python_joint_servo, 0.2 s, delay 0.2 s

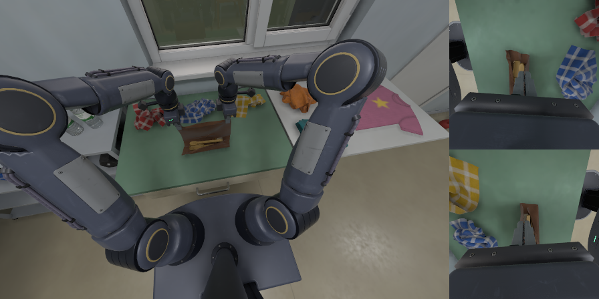R joints -15 32 7 92 -25 66 -57, 474 -103 917, 0 -1 -100, -100 0 0, 2. L joints -16 31 4 93 -23 65 -59, 474 110 918, 0 0 -100, 100 -1 0, 2. Torso joints 435. Base. Head -10 60. Camera 38 -12 1432, 49 -9 -87, -18 -98 0
right.servo_j([-0.256, 0.560, 0.122, 1.610, -0.439, 1.146, -0.988])
right.gripper.move(0.002)
left.servo_j([-0.272, 0.546, 0.073, 1.617, -0.407, 1.130, -1.036])
left.gripper.move(0.002)
torso.move(0.435)
base.move(0.000, 0.000, 0.000)
head.move(-0.178, 1.051)

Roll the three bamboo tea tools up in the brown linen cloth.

right.servo_j([-0.232, 0.641, 0.119, 1.498, -0.430, 1.184, -1.031])
right.gripper.move(0.003)
left.servo_j([-0.253, 0.631, 0.071, 1.500, -0.401, 1.177, -1.074])
left.gripper.move(0.003)
